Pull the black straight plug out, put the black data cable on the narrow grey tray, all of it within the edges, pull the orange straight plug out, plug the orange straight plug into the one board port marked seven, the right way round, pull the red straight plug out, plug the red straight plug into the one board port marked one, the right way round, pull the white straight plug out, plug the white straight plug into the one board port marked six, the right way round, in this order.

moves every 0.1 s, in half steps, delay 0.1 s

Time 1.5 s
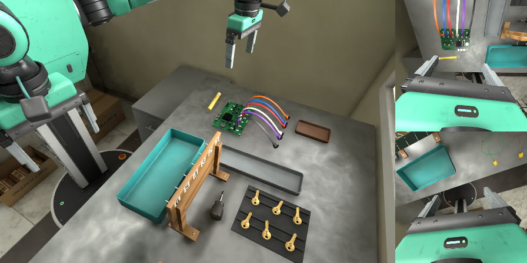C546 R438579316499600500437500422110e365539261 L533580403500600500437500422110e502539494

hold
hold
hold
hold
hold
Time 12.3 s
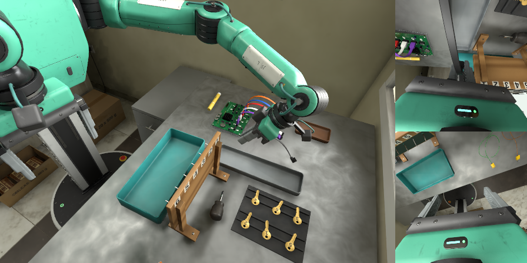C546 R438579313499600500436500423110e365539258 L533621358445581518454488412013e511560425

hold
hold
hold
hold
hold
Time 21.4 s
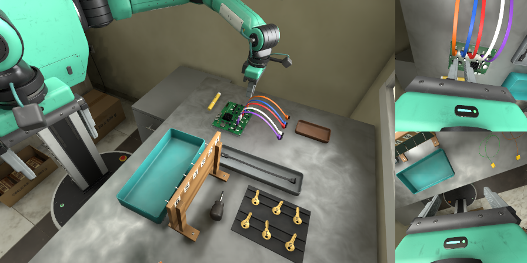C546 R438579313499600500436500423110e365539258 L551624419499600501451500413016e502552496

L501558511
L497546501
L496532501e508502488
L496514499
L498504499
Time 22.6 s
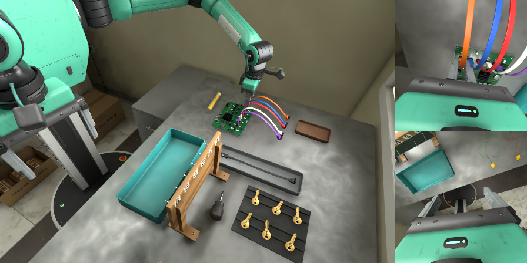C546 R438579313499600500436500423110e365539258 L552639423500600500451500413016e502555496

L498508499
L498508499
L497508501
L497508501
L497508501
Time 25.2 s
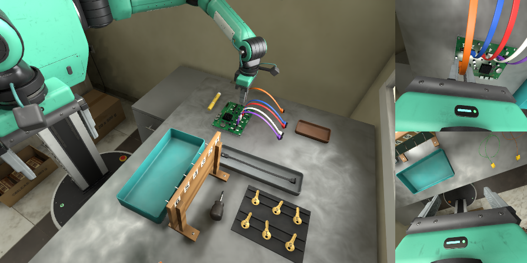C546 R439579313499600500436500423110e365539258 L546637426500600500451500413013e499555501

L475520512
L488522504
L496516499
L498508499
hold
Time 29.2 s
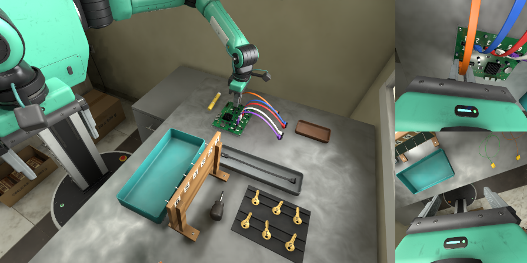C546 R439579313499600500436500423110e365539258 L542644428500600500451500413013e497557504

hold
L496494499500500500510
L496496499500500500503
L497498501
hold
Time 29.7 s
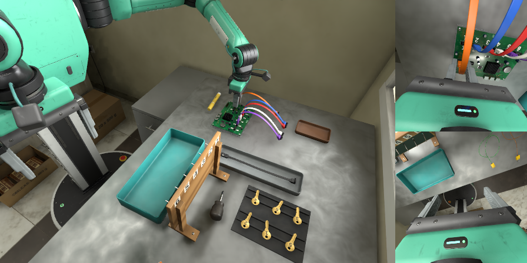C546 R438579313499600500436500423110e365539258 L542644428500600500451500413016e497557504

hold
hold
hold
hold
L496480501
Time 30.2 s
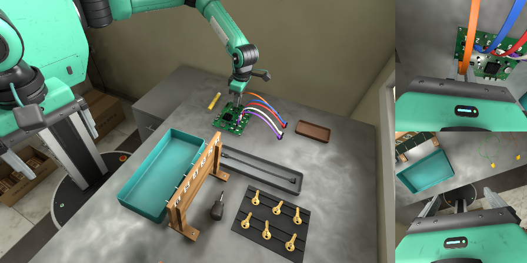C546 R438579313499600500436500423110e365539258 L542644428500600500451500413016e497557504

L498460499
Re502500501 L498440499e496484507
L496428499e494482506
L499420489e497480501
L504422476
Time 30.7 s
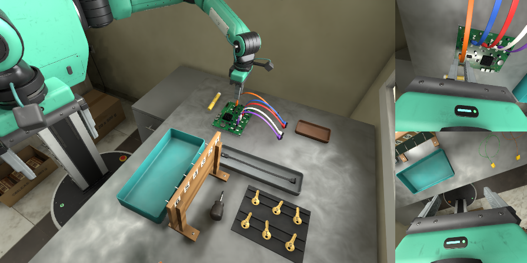C546 R438579313499600500436500423110e365539258 L542631428500600500451500413016e496554506

L511448444500500500500
L517480419
L513520424
L509548450
L503558478
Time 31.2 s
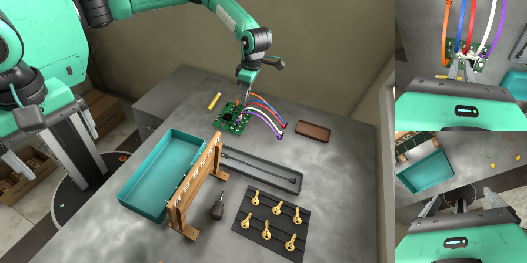C546 R439579313499600500436500423110e365539258 L546626413500600500451500413016e502552495

L498554495
L496544501
L497530501
L498516499
L498506499
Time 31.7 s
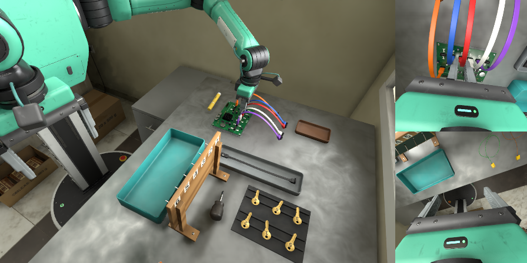C546 R438579313499600500436500423110e365539258 L546638411500600500451500413016e505555491

hold
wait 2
L496500499
L496502499
L496504501
L497506501
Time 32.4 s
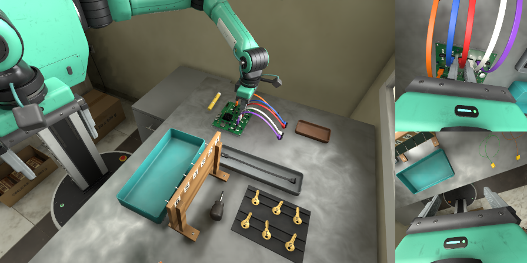C546 R438579313499600500436500423110e365539258 L546639411500600500451500413016e505556491

L497508501
L498508499
L498508499
L498508499
L498508499
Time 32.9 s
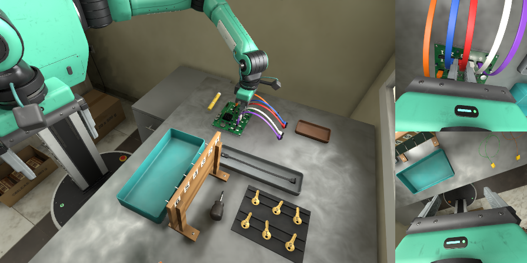C546 R438579313499600500436500423110e365539258 L546642411500600500451500413016e505557490

L496508499
L496506501
hold
hold
L498498499500502500484
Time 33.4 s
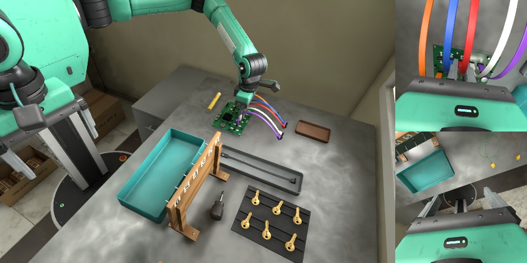C546 R438579313499600500436500423110e365539258 L546644411500600500451500413016e505557490

hold
hold
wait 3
L498492499
L497486501
L497478501
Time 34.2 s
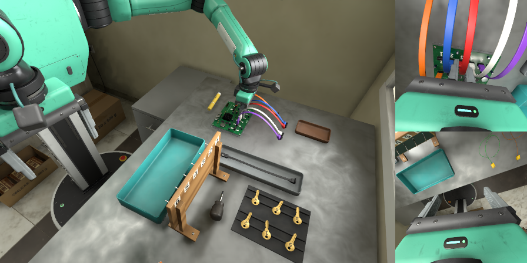C546 R439579313499600500436500423110e365539258 L546644411500600500451500413013e505557490

Re504502501 L496470501e500486500
L496454501
L492446504
L495448513
L500454525
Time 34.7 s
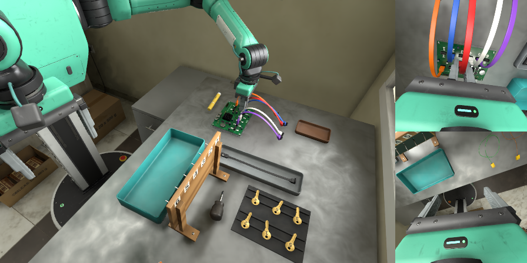C546 R438579313499600500436500423110e365539258 L545635412500600500451500413013e504554492

L510472539
L520490547
L526508543
L523520531
L516532514
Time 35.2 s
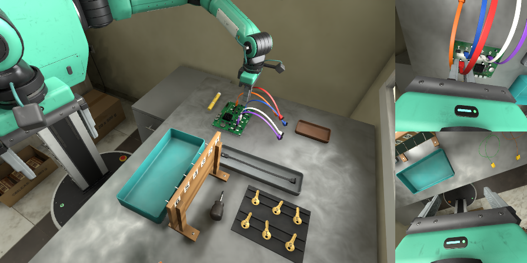C546 R438579313499600500436500423110e365539258 L550632422500600500451500413013e501554498

L510538501
L503536497
L500528500
L497516501
L496506501
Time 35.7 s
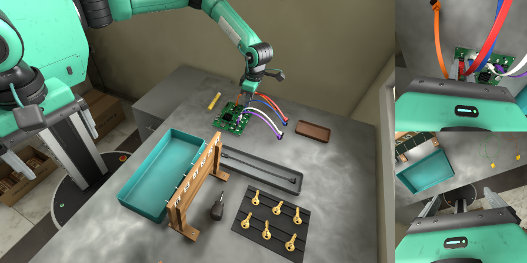C546 R439579313499600500436500423110e365539258 L552641423500600500451500413013e502556496

L496500499
hold
hold
hold
hold
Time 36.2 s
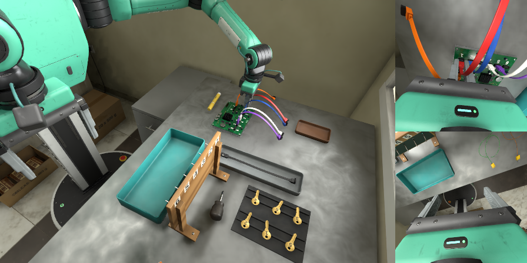C546 R438579313499600500436500423110e365539258 L552642423500600500451500413013e502557496

hold
hold
hold
hold
hold
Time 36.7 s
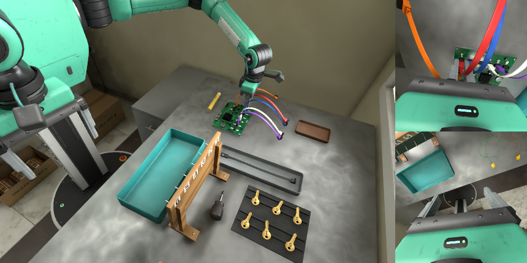C546 R438579313499600500436500423110e365539258 L552642423500600500451500413013e502557496

hold
hold
hold
hold
hold
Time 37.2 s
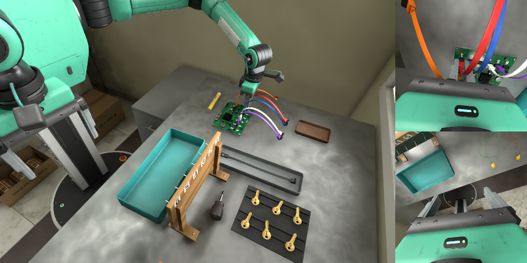C546 R438579313499600500436500423110e365539258 L552642423500600500451500413013e502557496

hold
hold
hold
hold
hold
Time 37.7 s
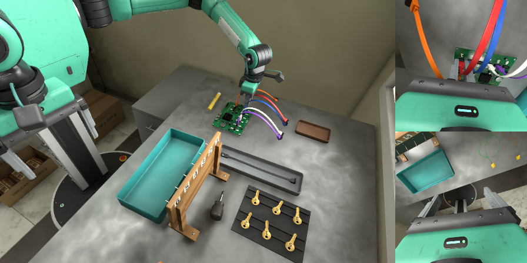C546 R438579313499600500436500423110e365539258 L552642423500600500451500413013e502557496

L498500499
L498502499
L498504499
L497506501
L497510501
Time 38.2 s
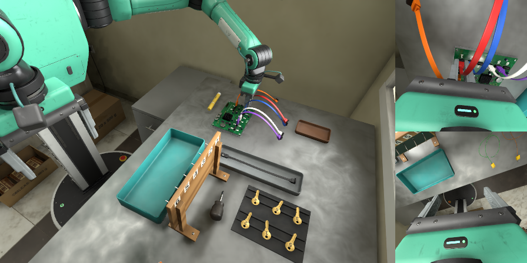C546 R438579313499600500436500423110e365539258 L552643422500600500451500413013e502557496

L497512501e505496491
L497516501
L497518501
L497520501
L497518501
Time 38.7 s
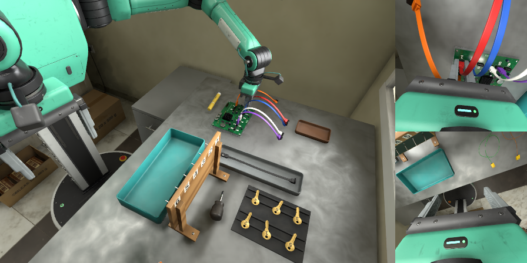C546 R438579313499600500436500423110e365539258 L552644422500600500451500413013e503556495

L497510501
L497504501
L497498501
L496494501
L496492501
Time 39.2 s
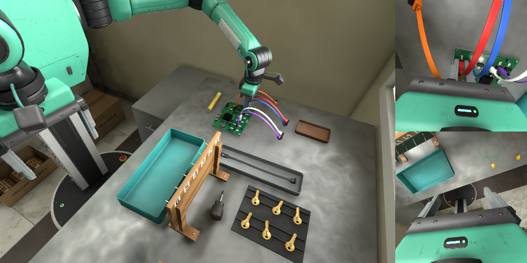C546 R439579313499600500436500423110e365539258 L552644422500600500451500413013e503557495

hold
hold
L497494501500500500510
L497496501500500500503
hold
hold
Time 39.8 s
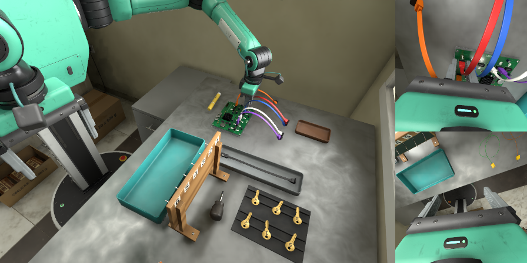C546 R438579313499600500436500423110e365539258 L553644423500600500451500413017e502556496

hold
hold
hold
hold
L498498499
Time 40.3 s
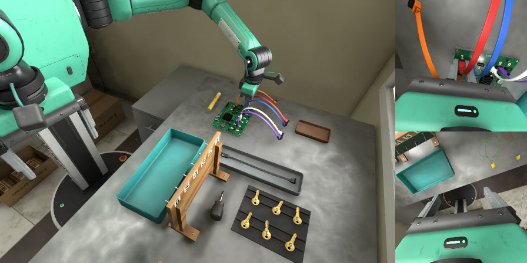C546 R439579313499600500436500423110e365539258 L552644423500600500451500413016e502556495

L498490499
L498472499
L496452499
L495434496
L491422490
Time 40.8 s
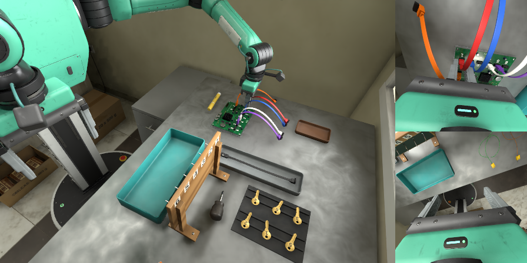C546 R439579313499600500436500423110e365539258 L553639423500600500451500413016e502555496

L487418483
L479432463
L463462435
L456498424e526494450
L463532436e522498455
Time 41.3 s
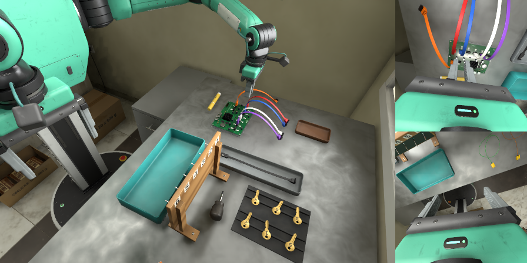C546 R438579313499600500436500423110e365539258 L548623415500600500451500413016e502552495

L477552463
L486560485
L494552498
L497540503
L498524499
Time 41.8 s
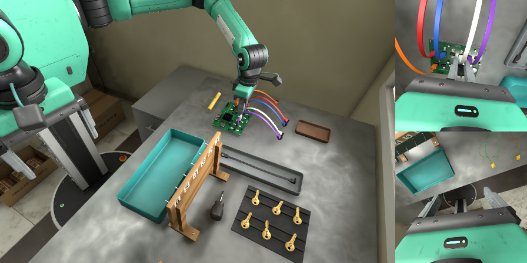C546 R439579313499600500436500423110e365539258 L543635405500600500451500413016e506554488

L498512499
hold
hold
hold
L496498499
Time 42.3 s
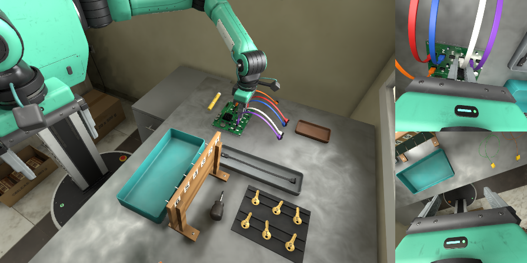C546 R438579313499600500436500423110e365539258 L543639406500600500451500413016e506555487

hold
hold
hold
hold
hold
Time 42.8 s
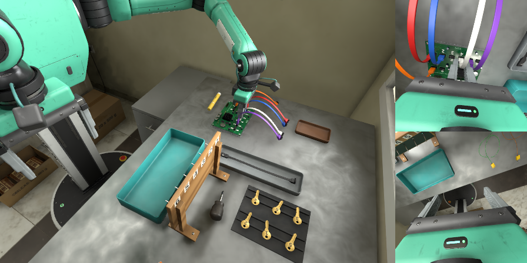C546 R438579313499600500436500423110e365539258 L543639405500600500451500413016e506555487

hold
hold
hold
hold
hold
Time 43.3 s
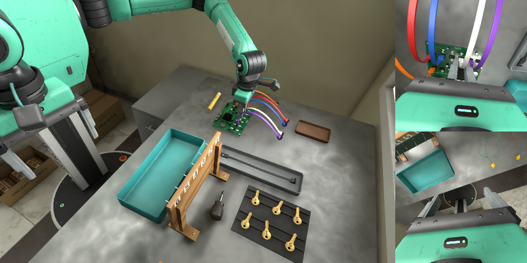C546 R438579313499600500436500423110e365539258 L543639405500600500451500413016e506555487

hold
hold
hold
hold
hold
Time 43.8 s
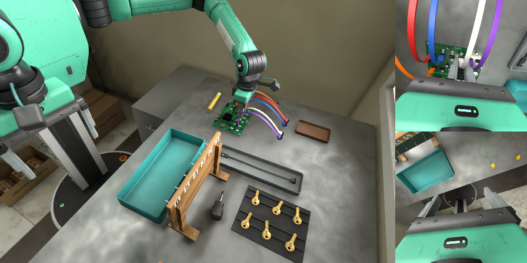C546 R438579313499600500436500423110e365539258 L543639405500600500451500413016e506555487

hold
L497498501
L497500501501498498500
L497504501
L498506499500500500500
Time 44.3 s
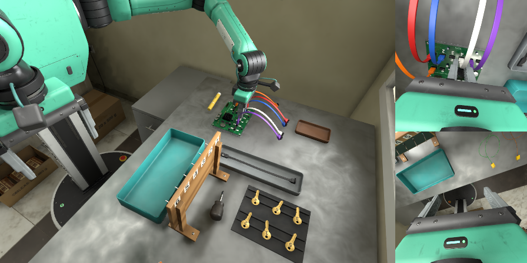C546 R438579313499600500436500423110e365539258 L543639406500600500451500413016e506555487

L498508499
L498508499
L496508501
L496508501
L498508499
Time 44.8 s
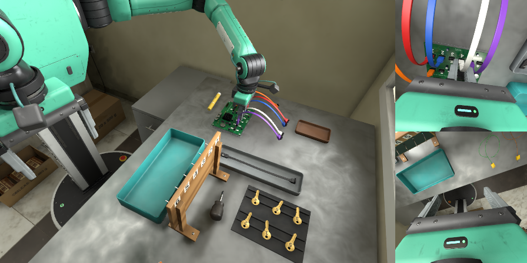C546 R439579313499600500436500423110e365539258 L543642406500600500451500413016e506556487

L498508499
L498506499
hold
hold
L497496501500500500484
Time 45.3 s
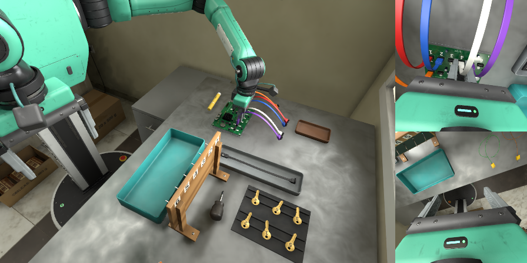C546 R439579313499600500436500423110e365539258 L543644405500600500451500413016e507557486

hold
hold
hold
hold
hold
